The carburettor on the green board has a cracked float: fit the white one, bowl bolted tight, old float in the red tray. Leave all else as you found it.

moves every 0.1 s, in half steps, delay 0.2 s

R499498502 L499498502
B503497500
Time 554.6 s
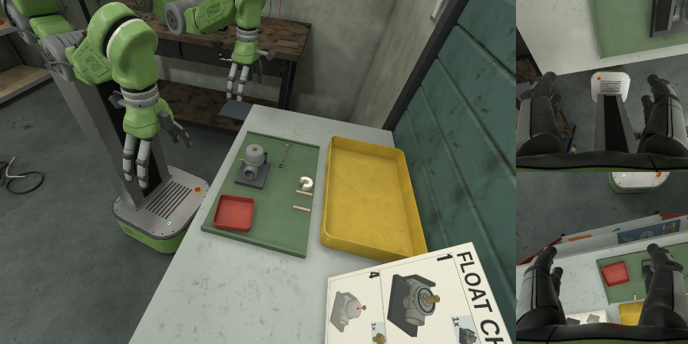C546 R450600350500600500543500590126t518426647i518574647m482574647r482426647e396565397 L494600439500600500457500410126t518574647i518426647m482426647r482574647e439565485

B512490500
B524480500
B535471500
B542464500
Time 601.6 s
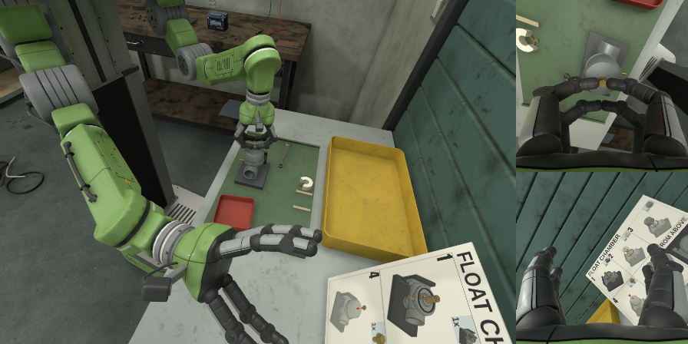C546 R514575271589489457482580443126t518426647i518574647m482574647r482426647e409567356 L504619388500600499401500487008t518512630i518488630m482494630r482506630e455583442

hold
hold
L499498502500500500500
hold
hold
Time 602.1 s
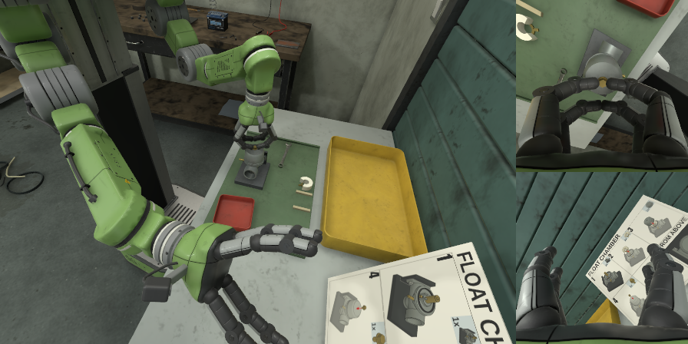C546 R514575270589489457482580443126t518426647i518574647m482574647r482426647e409567356 L503619388500600500402500481008t518512630i518488630m482494630r482506630e455584442

hold
Lt500498499
Lt500499500i500502499m500501499r500499499
Lt500501500i500499500m500499500r500501500
hold
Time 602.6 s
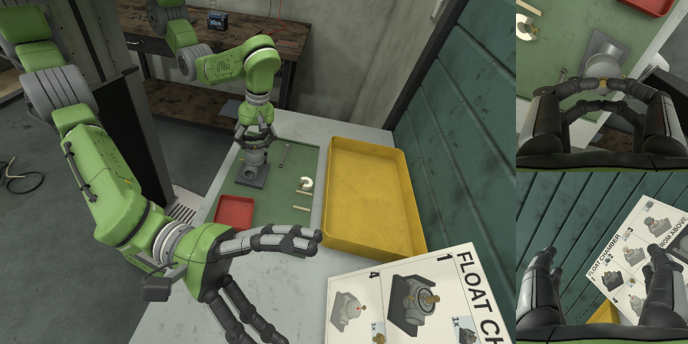C546 R514575270589489457482580443126t518426647i518574647m482574647r482426647e409567356 L503619388500600500402500481008t518512630i518489630m482494630r482506630e455583442

Lt500502500i500498500m500498500r500502500
Lt500503500i500497500m500498500r500502500
Lt500505500i500495500m500494500r500506500
Lt500503500i500497500m500492500r500508500
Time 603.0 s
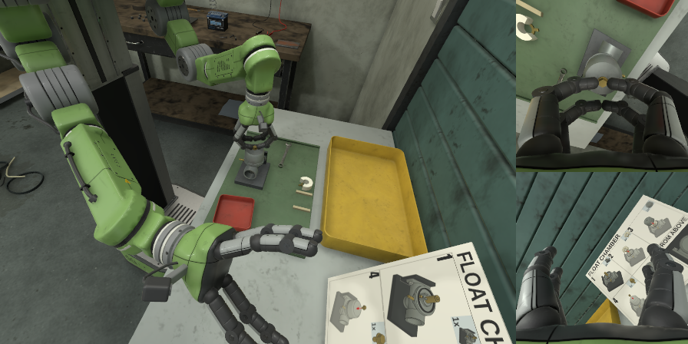C546 R514575270589489457482580443126t518426647i518574647m482574647r482426647e409567356 L503619388500600500402500481010t518514630i518488630m482492630r482508630e455583442

Lt500501500i500498500
hold
Lm500498501r500502501
hold
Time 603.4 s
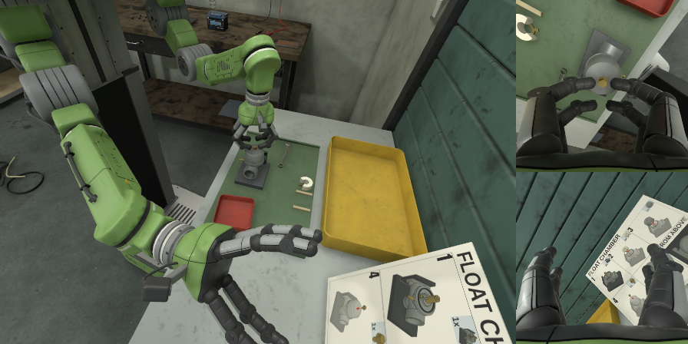C546 R514575270589489457482580443126t518426647i518574647m482574647r482426647e409567356 L503619388500600500402500481018t518518630i518484630m482485630r482515630e455583442

hold
L499484502500506500500t500503500i500497500m500497500r500504500
L500468497500518500500
L501466486500546500500i500497500m500497500
L504472478500574500500r500501500
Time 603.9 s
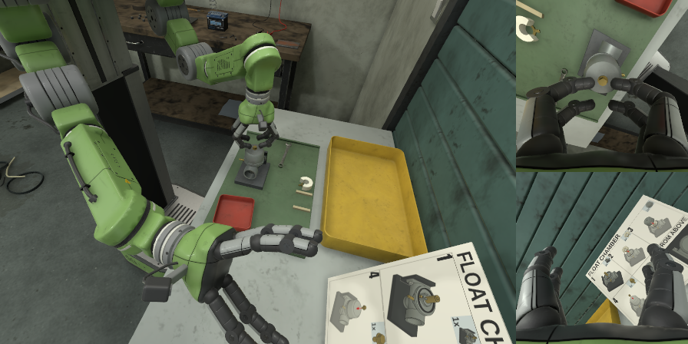C546 R514575270589489457482580443126t518426647i518574647m482574647r482426647e409567356 L504617388500600500401500484021t518519630i518482630m482482631r482518631e456583442

L505482481500596500500
L502490491500608500500
L498496499500616500500
L499498502498616499500
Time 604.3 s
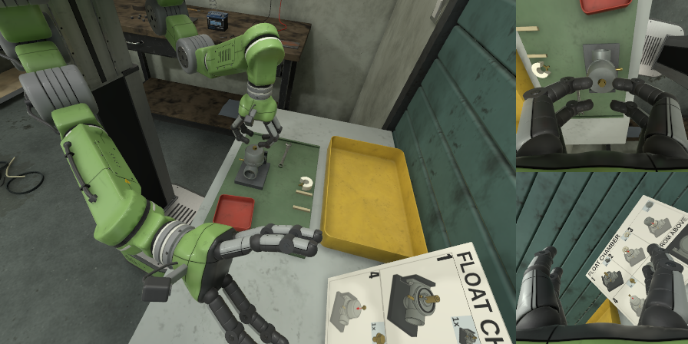C546 R514575270589489457482580443126t518426647i518574647m482574647r482426647e409567356 L504612384500600500408499539025t518520630i518480630m482480631r482520631e457576439

L499500502500614500500
L499500502500608500500
L499498502500596500500
L499498502500580500500
